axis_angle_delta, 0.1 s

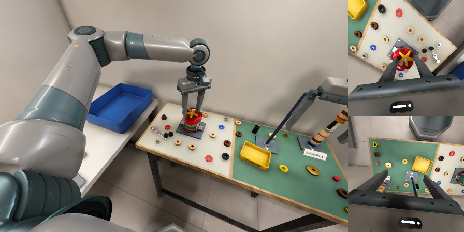R 585 -247 993, 0 0 -100, 0 100 0, 128. L 588 172 919, 0 0 -100, -75 66 0, 59. Base. Camera 130 37 1319, 66 33 -68, 44 -90 0

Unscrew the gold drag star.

right position: 0.0 0.0 0.0
left position: -0.3 0.2 0.1; rotation: 0.00 0.00 1.00 37.0; gripper: 5.0
base: 0.0 0.0 0.0
